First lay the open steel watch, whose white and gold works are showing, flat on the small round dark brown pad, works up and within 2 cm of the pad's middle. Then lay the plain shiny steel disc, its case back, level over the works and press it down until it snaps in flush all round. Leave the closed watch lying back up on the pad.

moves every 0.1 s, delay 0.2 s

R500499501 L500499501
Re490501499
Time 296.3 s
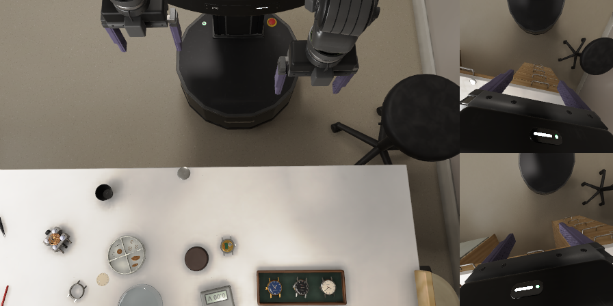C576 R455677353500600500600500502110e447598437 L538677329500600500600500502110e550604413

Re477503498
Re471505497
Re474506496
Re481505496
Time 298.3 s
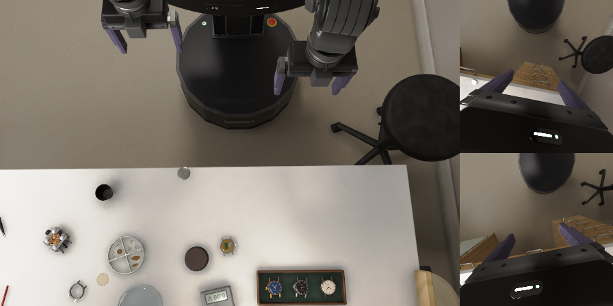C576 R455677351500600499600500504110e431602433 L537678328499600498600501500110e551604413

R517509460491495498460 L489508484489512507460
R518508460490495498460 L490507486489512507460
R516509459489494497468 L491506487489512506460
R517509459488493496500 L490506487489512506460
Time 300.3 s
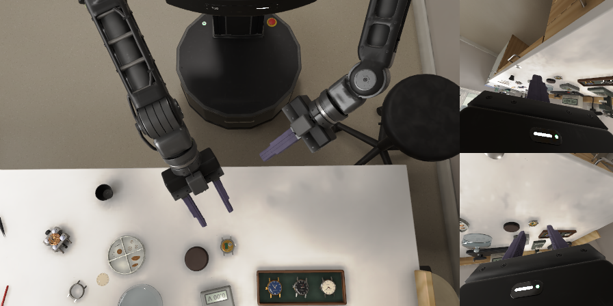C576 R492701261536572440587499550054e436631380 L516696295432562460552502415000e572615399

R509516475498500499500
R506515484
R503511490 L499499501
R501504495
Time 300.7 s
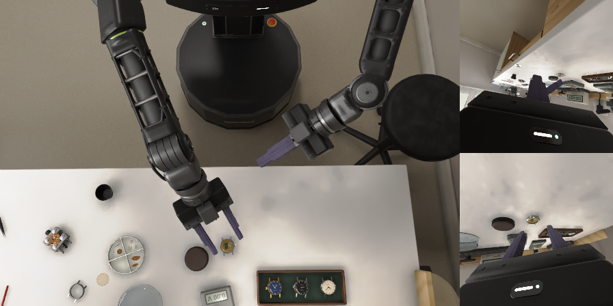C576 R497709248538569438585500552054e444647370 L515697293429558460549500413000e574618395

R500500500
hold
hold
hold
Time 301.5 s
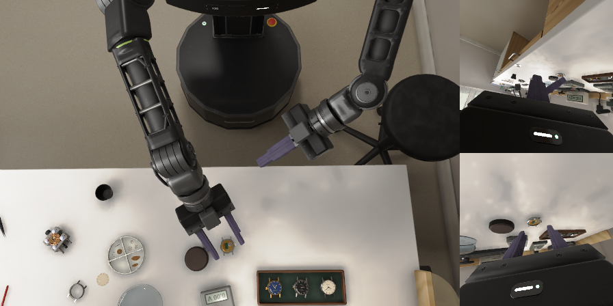C576 R498711246538568438586500552054e446652368 L515697293429558460549500413000e574618395

hold
hold
R500507501
R500514501
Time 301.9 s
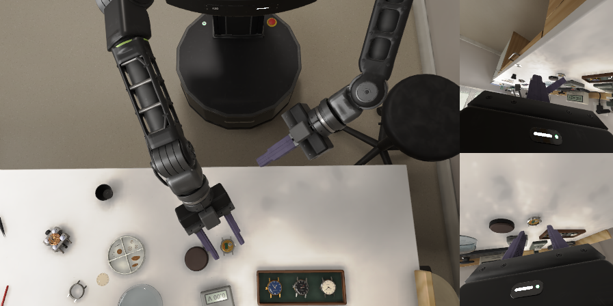C576 R498711246538568438586500552054e446651368 L515697293429558460549500413000e574618395

R500513501
R500509501
R500504501
hold
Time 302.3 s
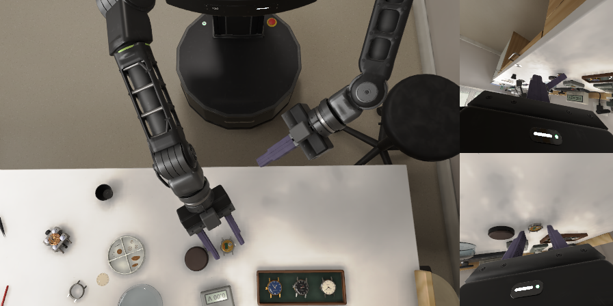C576 R498716245538568438586500552054e446653368 L515697293429558460549500413000e574618395

hold
R500499501500500500475
hold
R500499502
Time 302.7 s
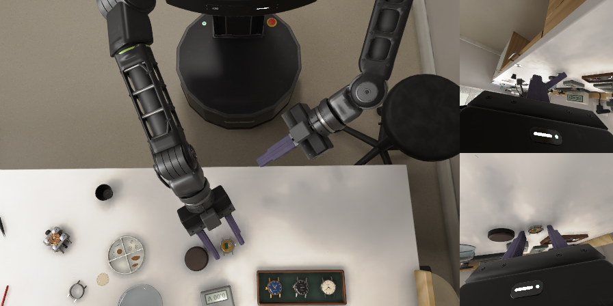C576 R498716245538568438586500552054e446654367 L515697293429558460549500413000e574618395

hold
hold
hold
hold
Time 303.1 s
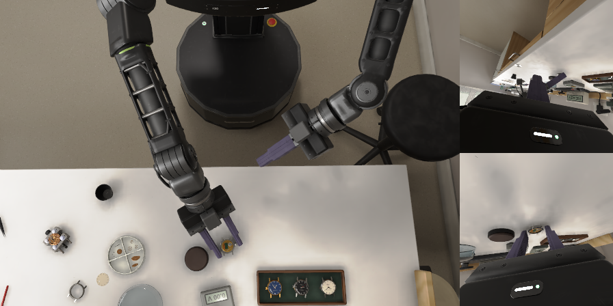C576 R498716245538568438586500552039e446654367 L515697293429558460549500413000e574618395

hold
R499494501500500500494
R497485500500501500500
R494475499500504500500
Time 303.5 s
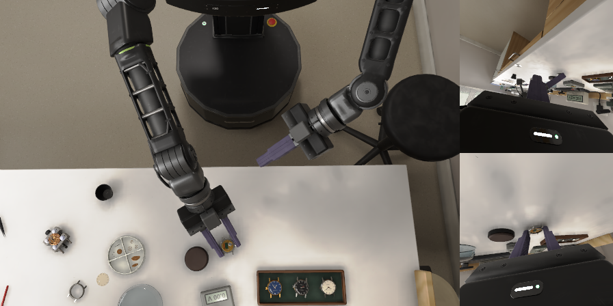C576 R498716245538568438586500552034e446654367 L515697293429558460549500413000e574618395

R489469497500509500500
R482472494500512500500
R472483490500513501500
R470496489499512500500
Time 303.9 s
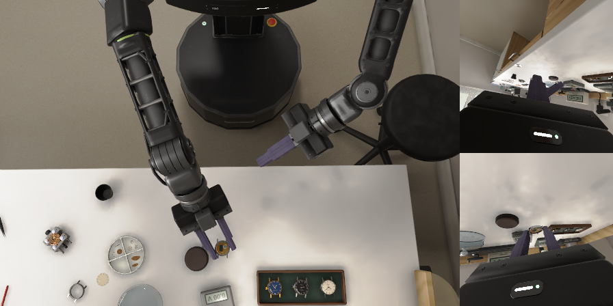C576 R494705244532568434590499543034e447649369 L515697293429558460549500413000e574618395

R474508492499509500500
R481513494500506500500
R488512496500503500500
R493508499
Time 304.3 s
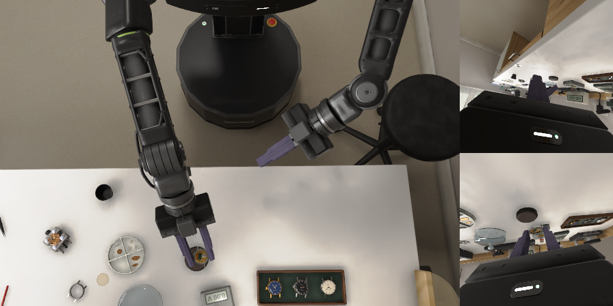C576 R482706239521568430596500529034e449648369 L515697293429558460549500413000e574618395

hold
hold
hold
R500505501
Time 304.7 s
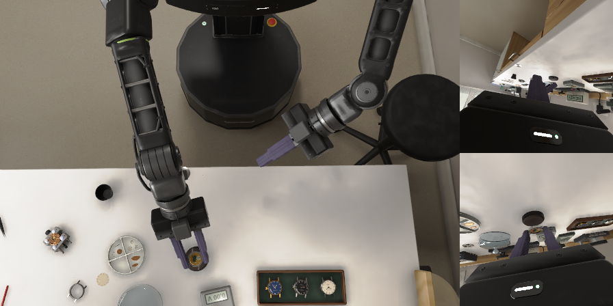C576 R480709238520568430596500527034e448650368 L515697293429558460549500413000e574618395

R499511501
R499510501
R499505501500500500538
R500502502
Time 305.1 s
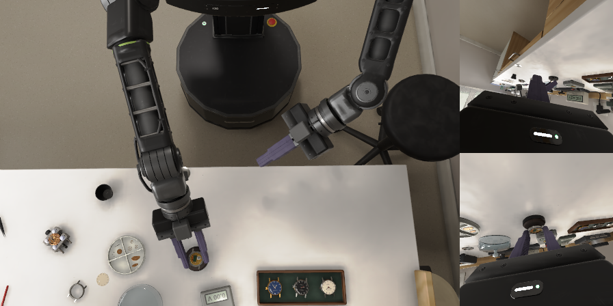C576 R480712238520568430596500527034e448652368 L515697293429558460549500413000e574618395

hold
hold
hold
hold
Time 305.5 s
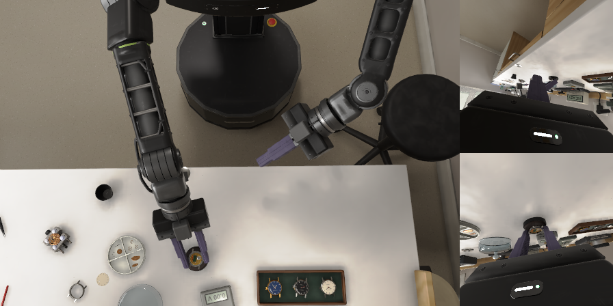C576 R480713238520568430596500527040e448652368 L515697293429558460549500413000e574618395

hold
hold
hold
hold
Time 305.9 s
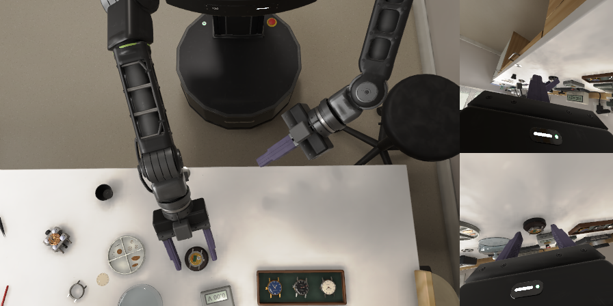C576 R480713238520568430596500527072e448652368 L515697293429558460549500413000e574618395

hold
hold
R500503500
R500506500
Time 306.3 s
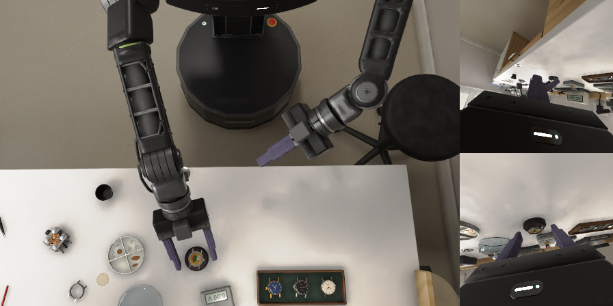C576 R480713238520568430596500527072e448652368 L515697293429558460549500413000e574618395

R500506500
R500504501
hold
hold
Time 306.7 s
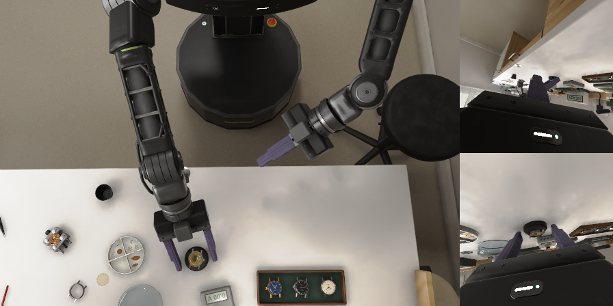C576 R480716237520569430596500527072e449654367 L515697293429558460549500413000e574618395

hold
R500499501499500500478
hold
hold
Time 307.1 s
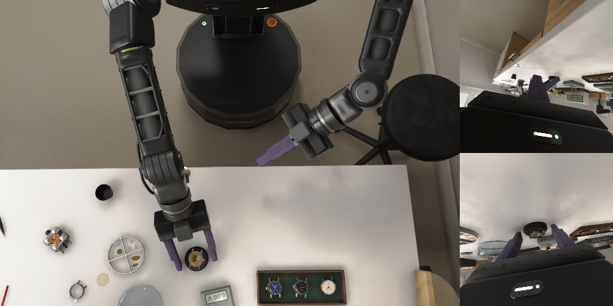C576 R480716237520568430596500527072e449654367 L515697293429558460549500413000e574618395

hold
hold
hold
hold
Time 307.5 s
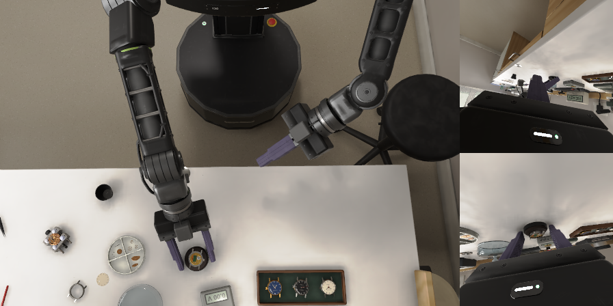C576 R480716237520568429596500527058e449654367 L515697293429558460549500413000e574618395

hold
R500498502
R500496504
R500495504
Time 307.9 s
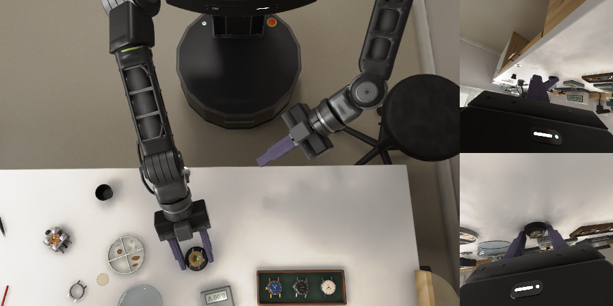C576 R480716237520568429596500527053e449654367 L515697293429558460549500413000e574618395

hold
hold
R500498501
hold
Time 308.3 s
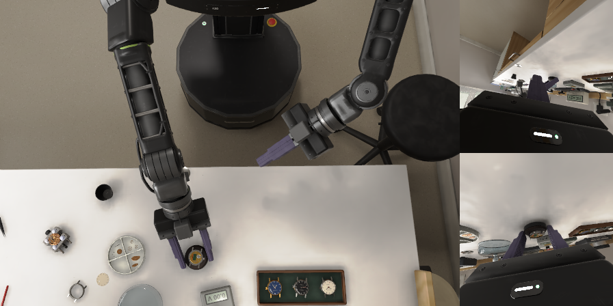C576 R480715238520568429596500527053e448652368 L515697293429558460549500413000e574618395

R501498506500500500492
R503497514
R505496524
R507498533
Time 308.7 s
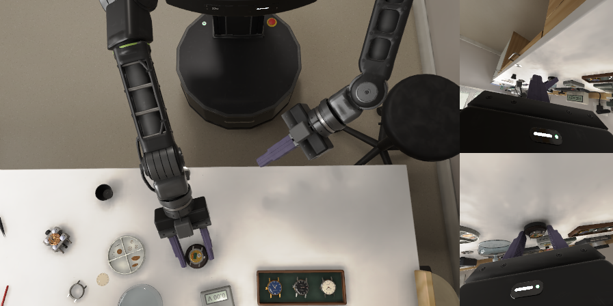C576 R480715240520568429596500527053e448651368 L515697293429558460549500413000e574618395

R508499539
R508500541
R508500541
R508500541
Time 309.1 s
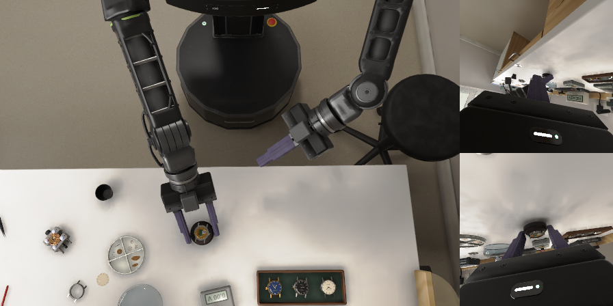C576 R483714254520567429596500527056e447635375 L515697293429558460549500413000e574618395

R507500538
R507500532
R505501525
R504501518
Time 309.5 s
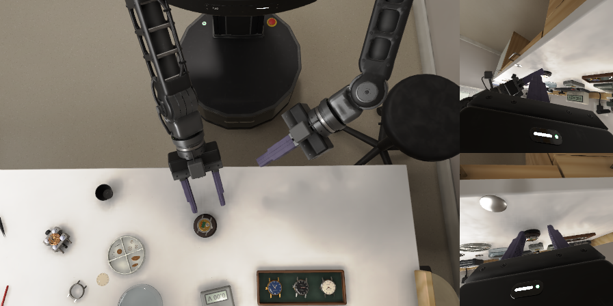C576 R486714271520568429596500527056e453621386 L515697293429558460549500413000e574618395

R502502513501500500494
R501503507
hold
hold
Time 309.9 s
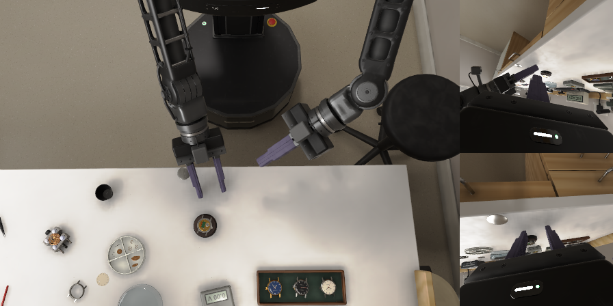C576 R487715278520568430596500527045e458616391 L515697293429558460549500413000e574618395

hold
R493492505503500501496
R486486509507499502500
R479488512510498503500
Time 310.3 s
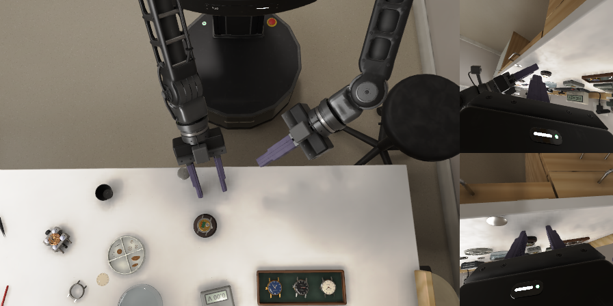C576 R487716279520569431596500527048e458616391 L515697293429558460549500413000e574618395

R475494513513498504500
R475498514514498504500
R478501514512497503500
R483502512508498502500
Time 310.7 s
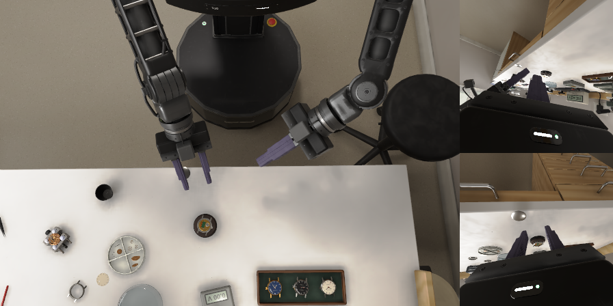C576 R477712283517580443596500529044e442616393 L515697293429558460549500413000e574618395

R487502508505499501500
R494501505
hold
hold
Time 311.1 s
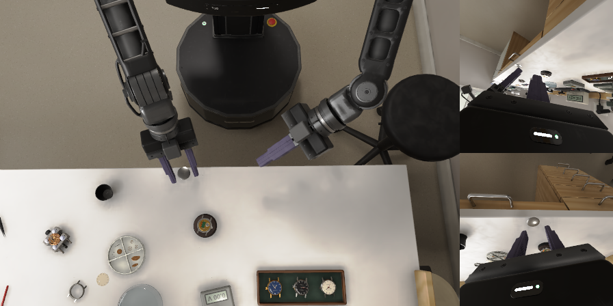C576 R470713288516587453595500532044e436618393 L515697293429558460549500413000e574618395

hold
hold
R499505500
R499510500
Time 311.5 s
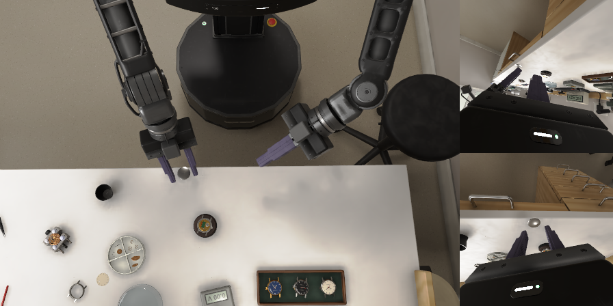C576 R470713288516587453595500532044e436618393 L515697293429558460549500413000e574618395

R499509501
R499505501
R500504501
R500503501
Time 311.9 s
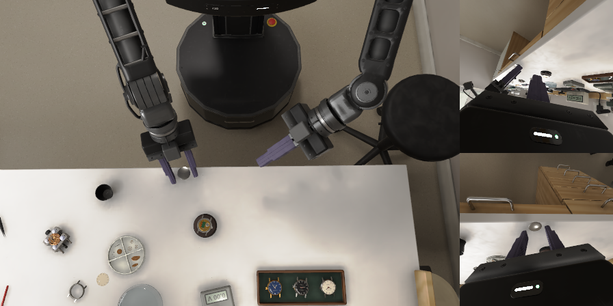C576 R470717288516587453595500532044e436619392 L515697293429558460549500413000e574618395

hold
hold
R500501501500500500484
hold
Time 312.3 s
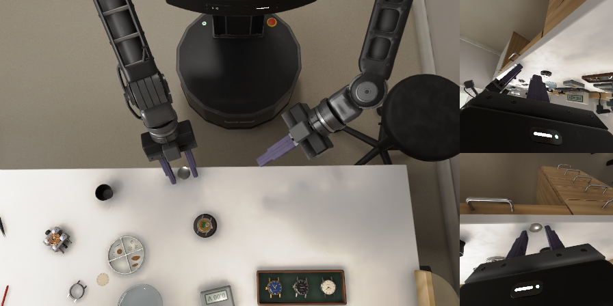C576 R470717288516587453595500532044e436619391 L515697293429558460549500413000e574618395

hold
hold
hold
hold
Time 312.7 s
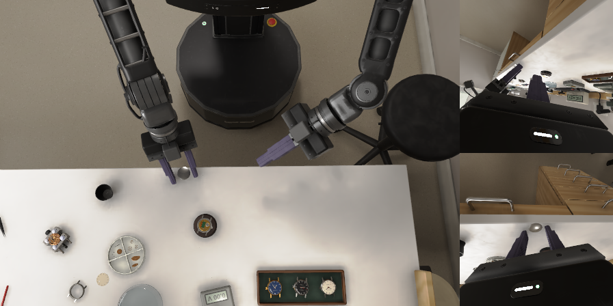C576 R470717288516587452595500532044e436619391 L515697293429558460549500413000e574618395

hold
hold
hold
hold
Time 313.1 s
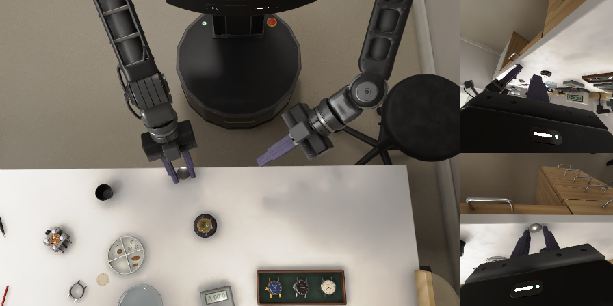C576 R470717288516587453595500532031e436619391 L515697293429558460549500413000e574618395

R501497500500500500496 L499499496
R501488499 L497499486500498500500
R503477494 L495498477500496500500
R506468488 L493497469500495500500
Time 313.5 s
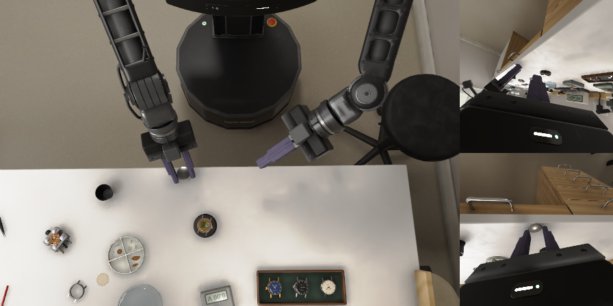C576 R470716287516587453595500532031e436619391 L515697291429558460549500413000e573619394

R510470478 L494498468500495500500
R515480468 L494498472499496500500
R517490462 L496499479499497500500
R518496460 L498499486
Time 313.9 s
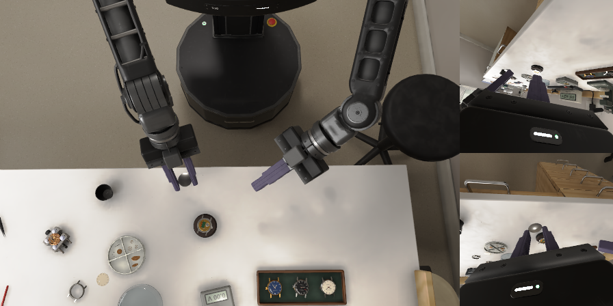C576 R474705279516587453595500532031e438619390 L512697277432559456555500416000e569624387

R517500464 L499498492499498500500
R515502469 L499498498
R510504476
R507505484 L500498501500500500500
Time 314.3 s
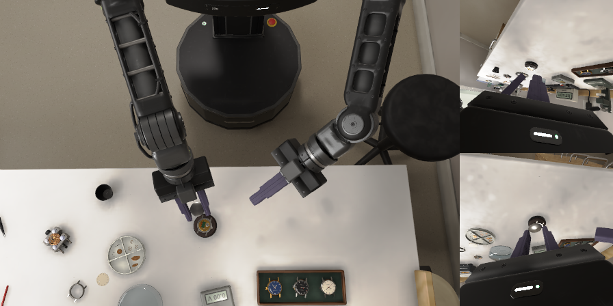C576 R482704263516587454595500532031e447633377 L511697271434558453557500418000e566628383

R504503491 L500499501
R501501497
hold
hold
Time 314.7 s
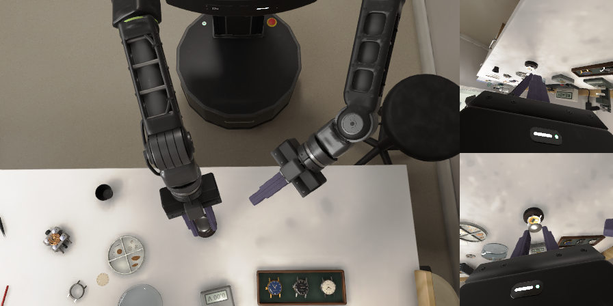C576 R484706256516587453595500532031e454643371 L511696271434558453557500418000e566628383

R499507501
R499513501
R500512501
R500508501
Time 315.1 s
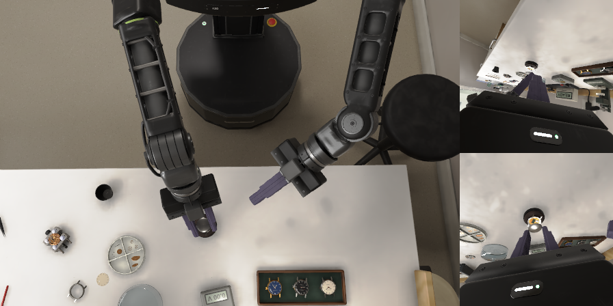C576 R484708256516587453595500532031e454644371 L511696272434558453557500418000e566628383

R500505502
R500502502500500500510
R500500501500500500507
hold
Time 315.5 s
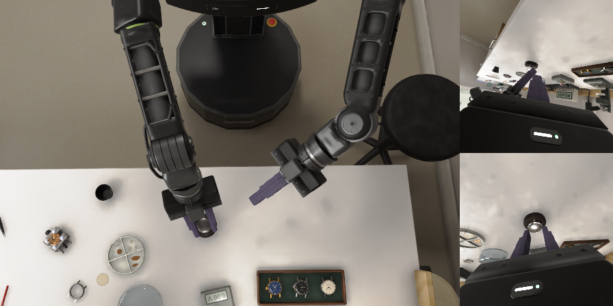C576 R484712256516587453595500532031e453645370 L511696271434558453557500418000e566628383

hold
hold
hold
hold
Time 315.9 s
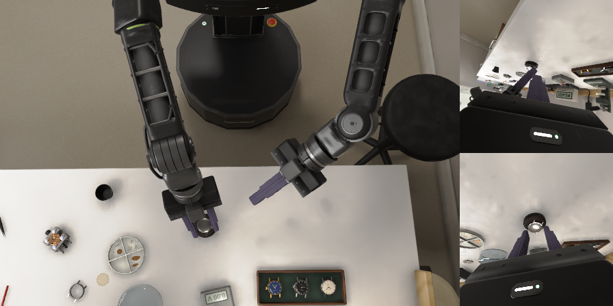C576 R484712256516587453595500532038e453645370 L511696271434558453557500418000e566628383

R500496502
R500493502500499500462
R499492501498495499500
R498494500496490498500 L498500501
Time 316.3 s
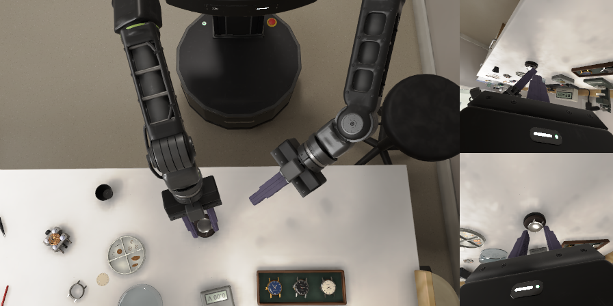C576 R484711256516587453595500532038e453645370 L511696271434558453557500418000e566628383

R497496500495488498500 L490503498
R496498500495488497500 L481508493
R495499500495488497500 L472513489
R495499499496489498500 L465516487
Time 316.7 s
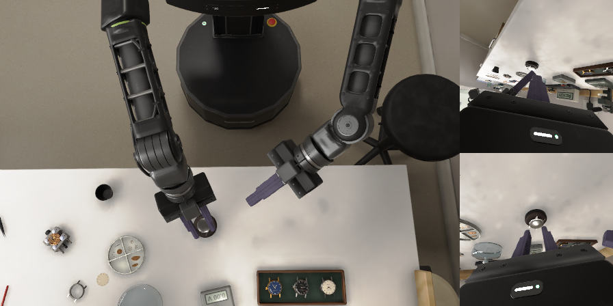C576 R484709255525583451589500546024e448644371 L508698270433558453557500418000e565629382

R498499500498493499500 L464516487
L468515488
L474511489
L480507491
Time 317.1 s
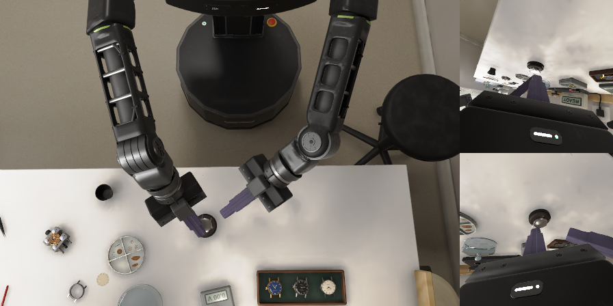C576 R482709254534580451582500557000e442646371 L493705264434559454557500418000e556638376

L487504494
L493502496
L497500498
hold
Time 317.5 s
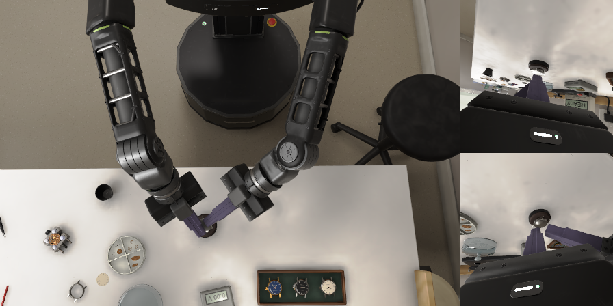C576 R482709255534580451582500557000e442646371 L485708260434559454557500418000e549646372

hold
hold
R500499501
hold
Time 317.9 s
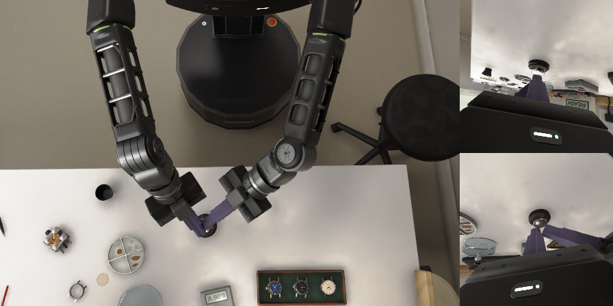C576 R482709255534580451582500557000e442646371 L485708259434558453557500418000e548647372

L502499502
hold
hold
hold
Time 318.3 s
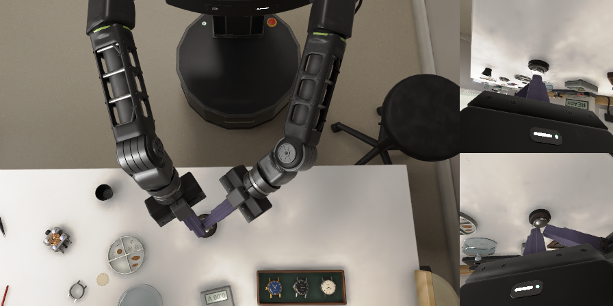C576 R482709254534580451582500557000e442646371 L485709260434558453557500418000e549647372

R501501502 L500501501
R501504502 L500503501
R500504501 L500504501
R500504502 L500504501
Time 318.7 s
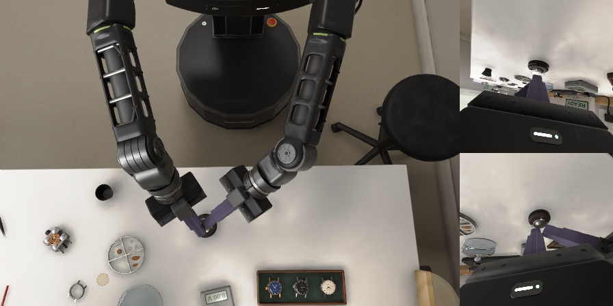C576 R482710255534580451582500557000e442646371 L485709259434558453557500418000e549647372

R500505502 L500505501
R500510502 L500507501
R500514503 L499510501
R500519503 L499514500
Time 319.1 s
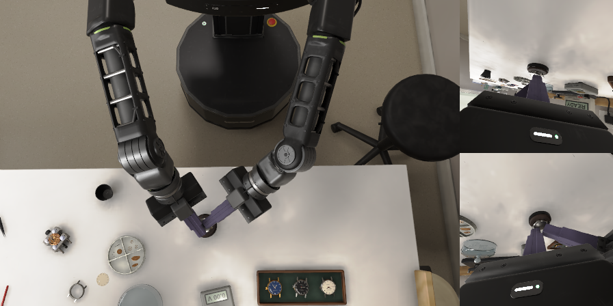C576 R482711254534580450582500557000e442646371 L485711259434558453557499418000e549648371

R500523503 L499518500
R500527503 L498522500
R500530503 L498524500
R500532504504499501500 L498526499
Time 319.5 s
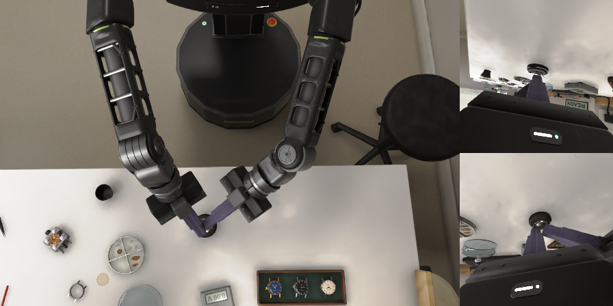C576 R482711254534578448583501556000e441646371 L485711259433556452557499418000e549650370

R500533504
hold
hold
R500534504 L498528499
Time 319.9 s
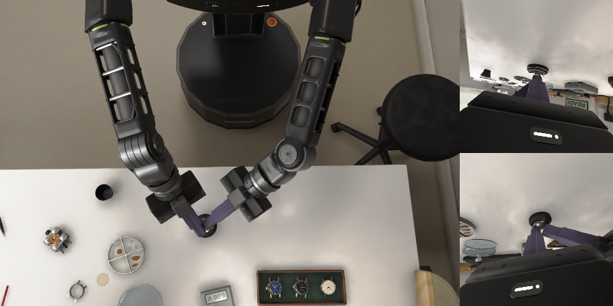C576 R482711254535577446583501556000e440646371 L485711259432555451557499418000e549651370

R500536504 L497530499
R500537504 L497532499
R500538504 L497533499
hold
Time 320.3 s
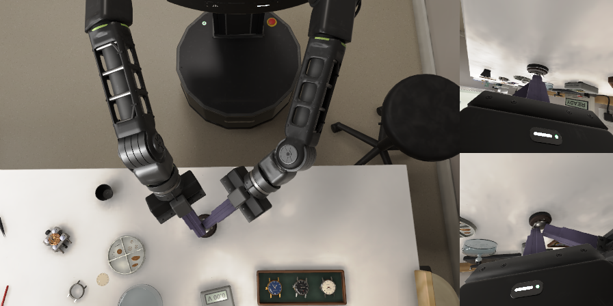C576 R482711254535576446583501556000e440647371 L485711259432555451557499418000e549652370

hold
hold
L497535500
R500539505 L497536500
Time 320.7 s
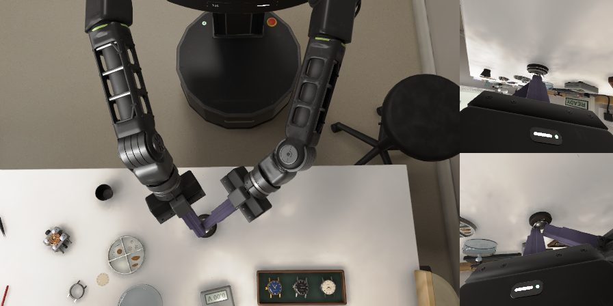C576 R482711254535576446583501556000e440647371 L485711259432554451557499418000e549653370

L497538500
R500540505 L497539499
hold
hold
